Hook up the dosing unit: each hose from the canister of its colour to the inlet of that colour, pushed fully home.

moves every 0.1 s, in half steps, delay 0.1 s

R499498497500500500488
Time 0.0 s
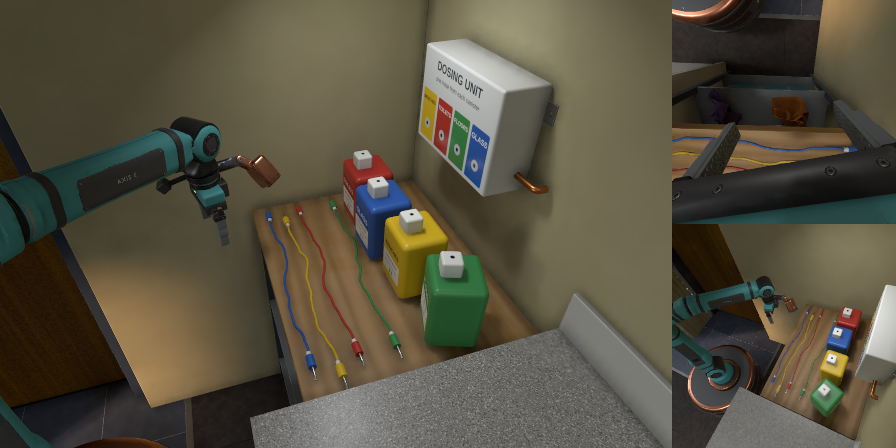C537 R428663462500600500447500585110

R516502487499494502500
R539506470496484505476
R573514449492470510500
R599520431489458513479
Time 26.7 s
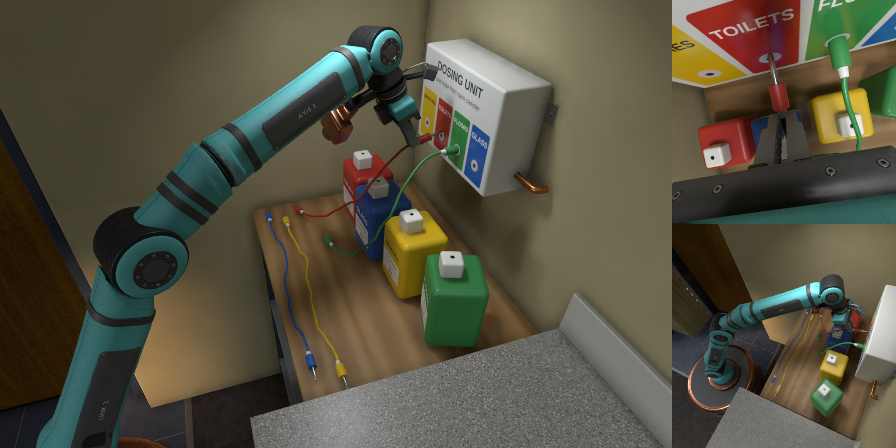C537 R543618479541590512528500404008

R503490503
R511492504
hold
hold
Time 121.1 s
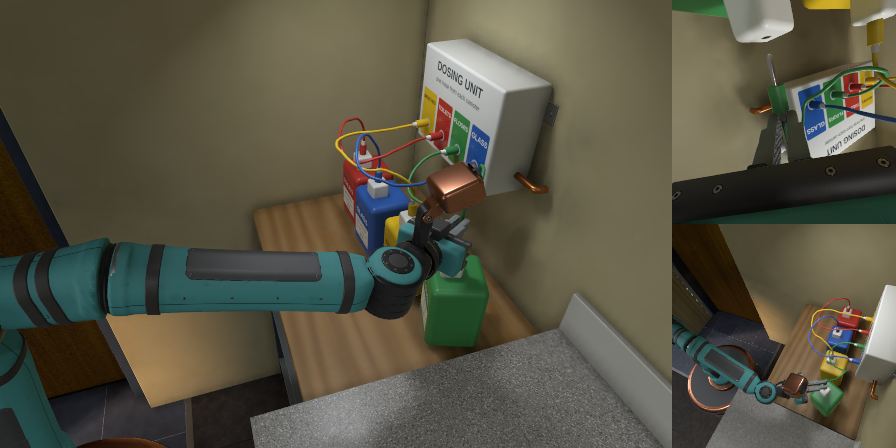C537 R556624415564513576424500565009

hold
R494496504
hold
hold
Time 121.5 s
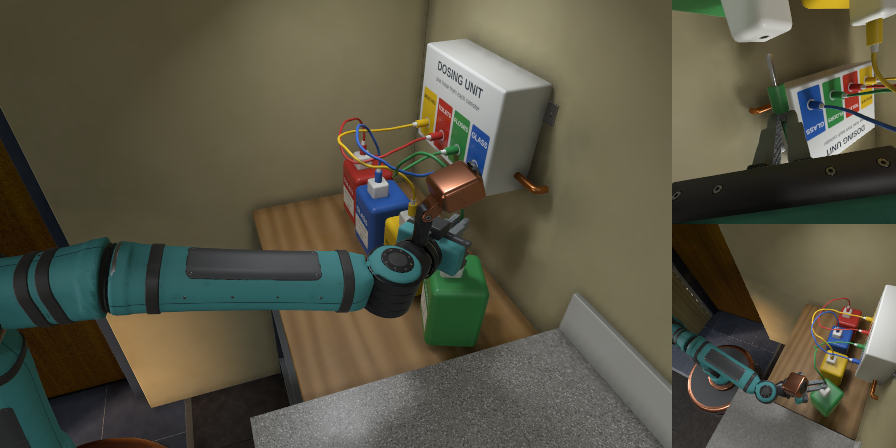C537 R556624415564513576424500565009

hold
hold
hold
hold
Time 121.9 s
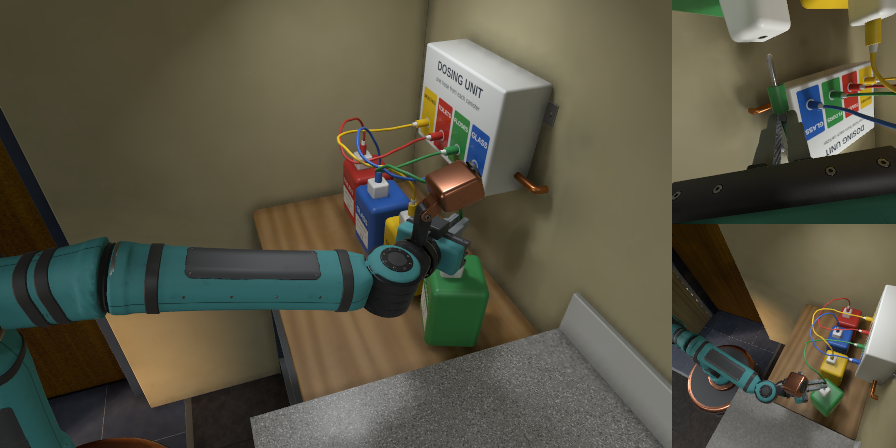C537 R555624416564513576424500565009

hold
R498508499
R498518499
R498526499
R498526499
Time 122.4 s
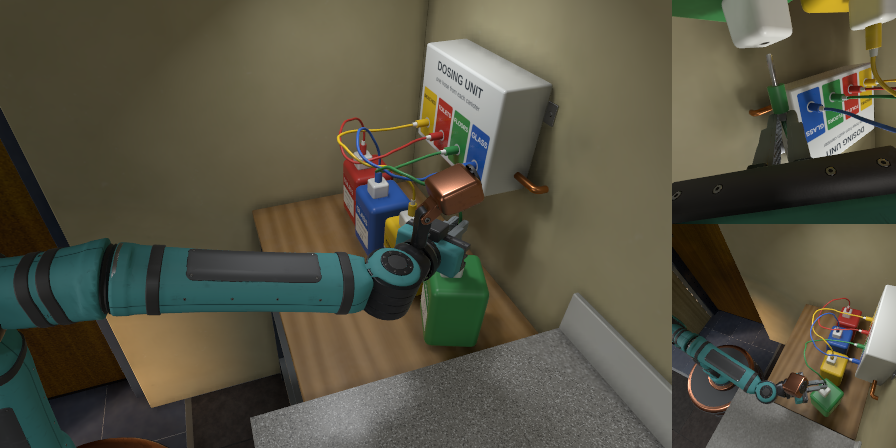C537 R555626415564513576424500565009

hold
hold
hold
hold
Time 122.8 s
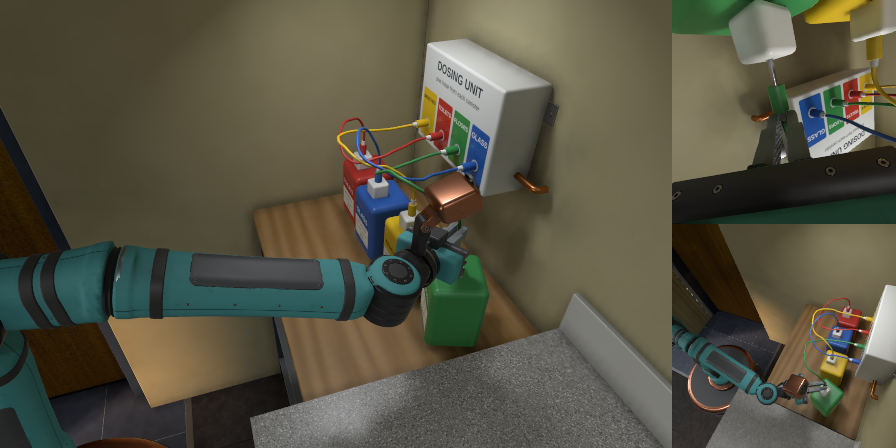C537 R555629415564513576424500565009

R497498501
hold
R496504500
R496512500
R497520501
R497524501497500501500
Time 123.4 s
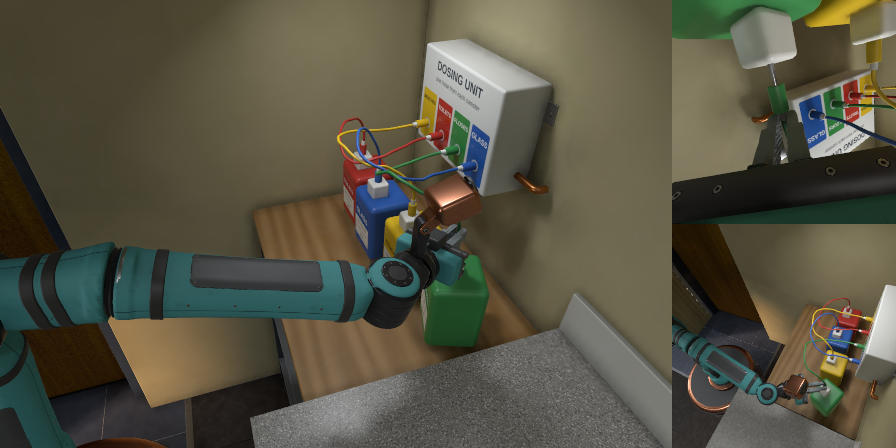C537 R555630415564513576424500565009

R499530504497500503500
R500536504494500504500
R499534504496500505500
R501542503
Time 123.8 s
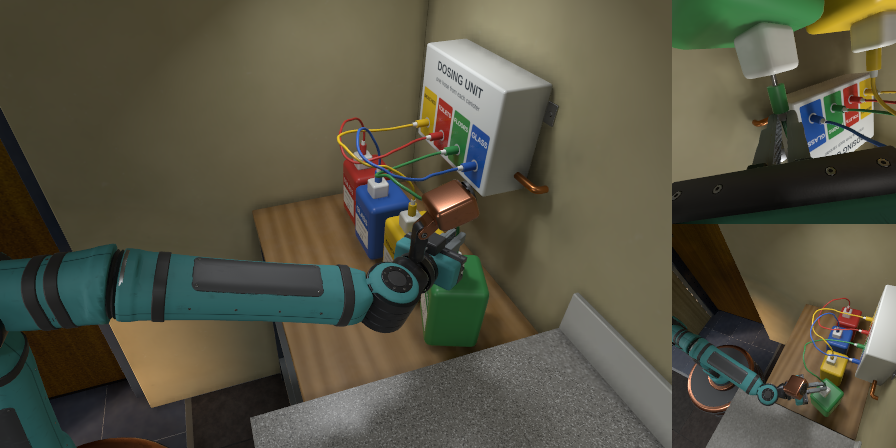C537 R555632415564512576424501565009

R501544503
hold
R501520503497500503500
R499508502499500502500
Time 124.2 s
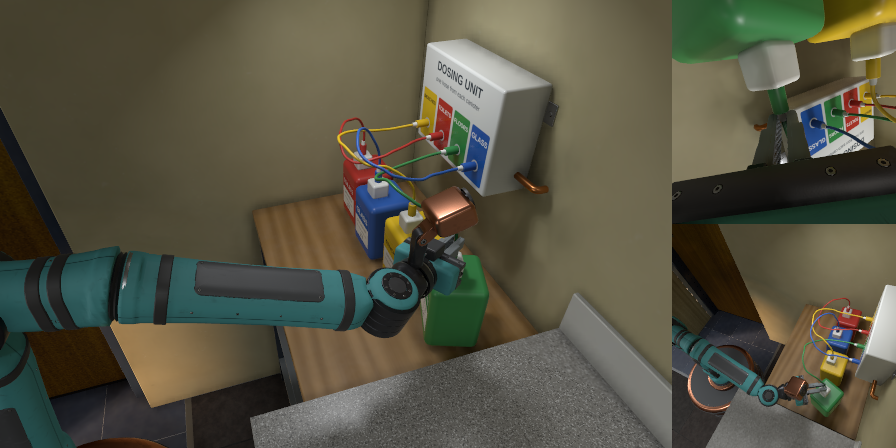C537 R555635415564512576424500565009

R500504500500500500500
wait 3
R499502502
R499500502
R499498502500500500516
hold
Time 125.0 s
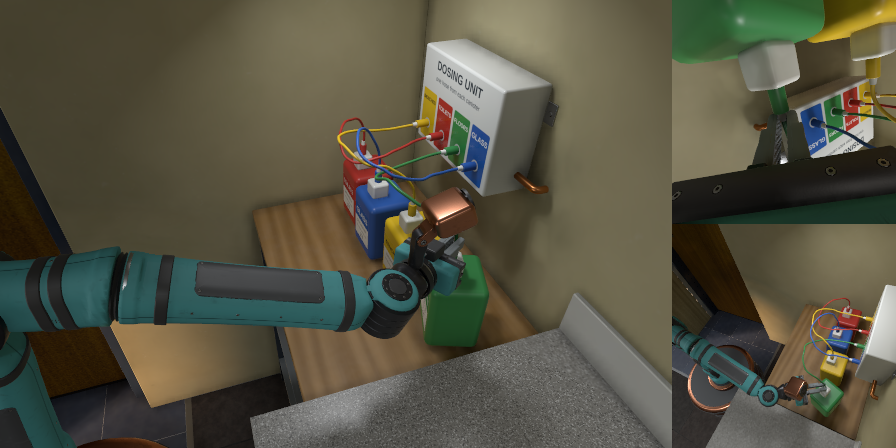C537 R555635415564512576424500565009

hold
hold
hold
hold
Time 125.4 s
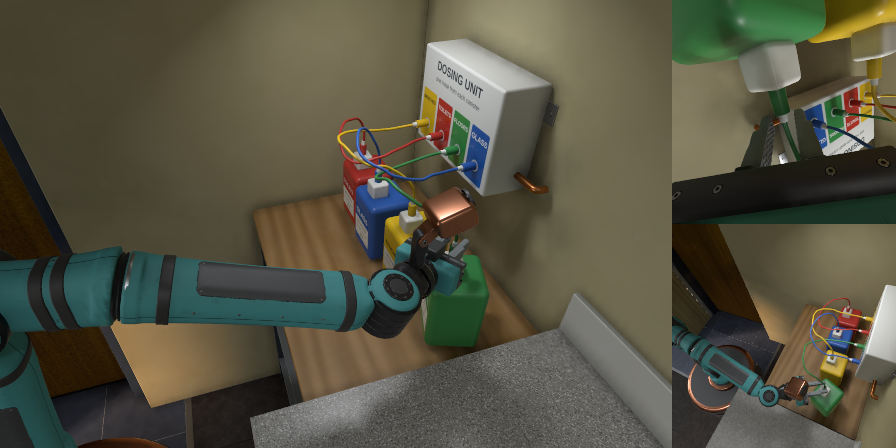C537 R555635416564512576424500565025

hold
R472492472
R447488443
R420480412
R406478398500500500521
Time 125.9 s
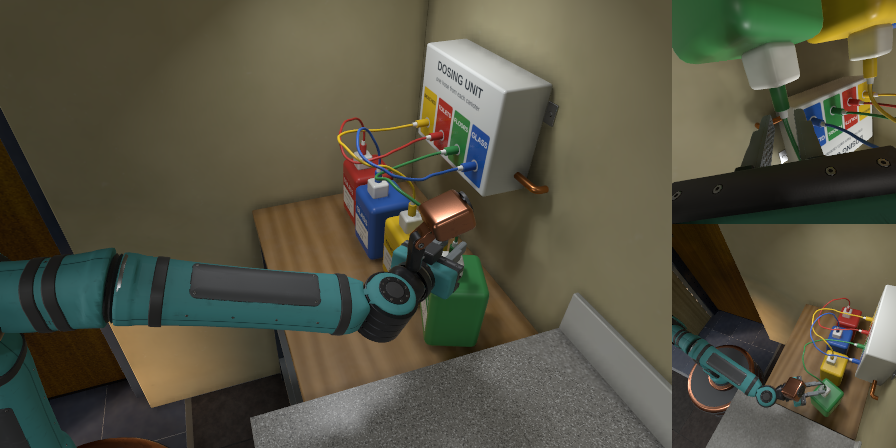C537 R552635412564512576424500565025

R404482403
R402486415497500501535
R389490426
R374490431
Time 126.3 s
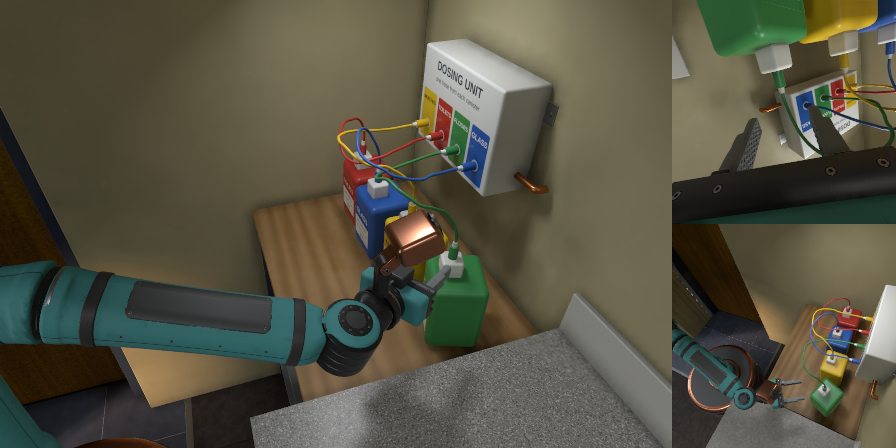C537 R537632396564512576424500565067

R373492439
R388492451500500500500
R427496468
R461498483
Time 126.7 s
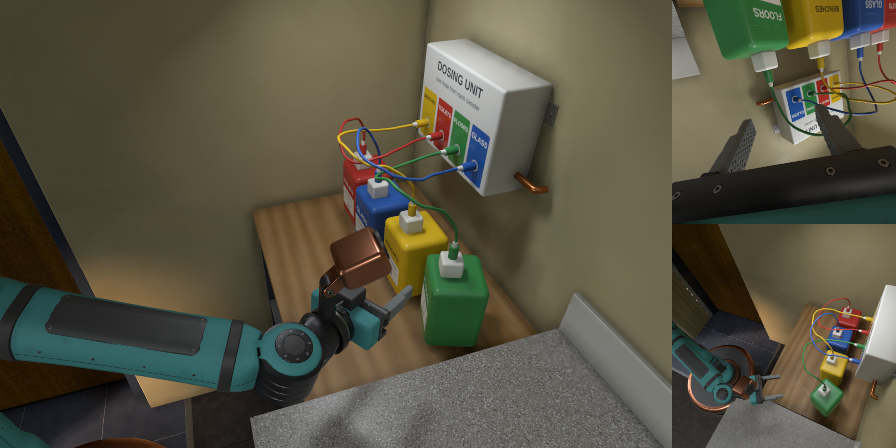C537 R518631385564512576424500565070

hold
hold
hold
hold
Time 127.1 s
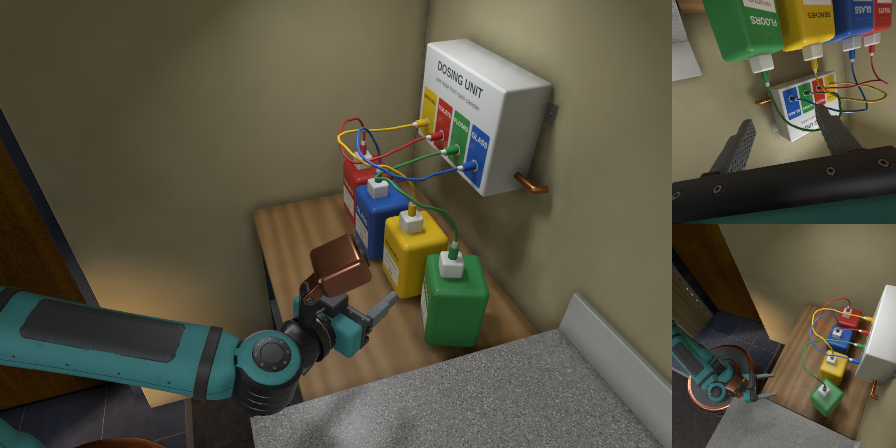C537 R514631383564512576424500565070

hold
hold
hold
R498498499
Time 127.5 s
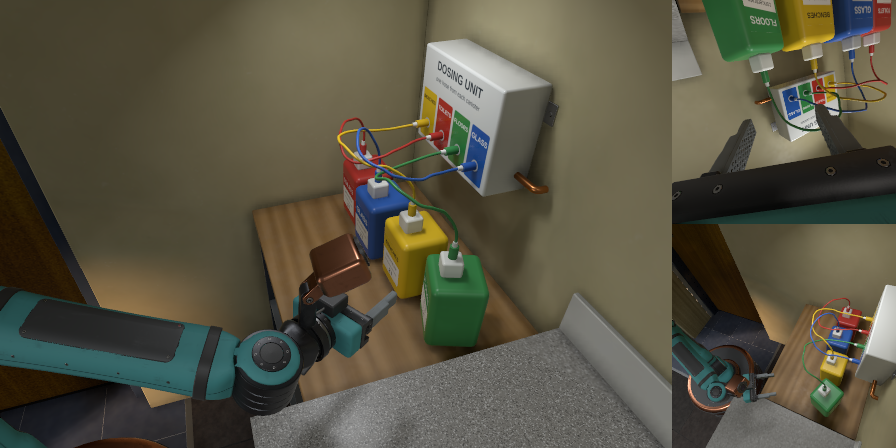C537 R514631383564512576424500565070

hold
hold
hold
hold
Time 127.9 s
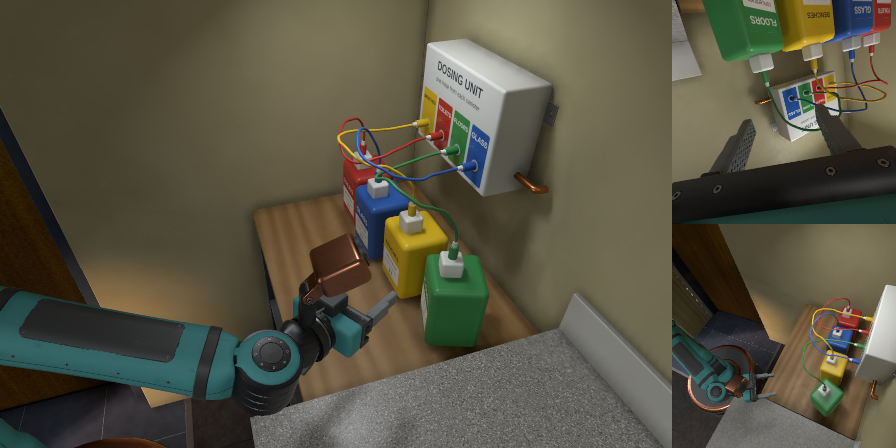C537 R514631383564512576424500565070

done
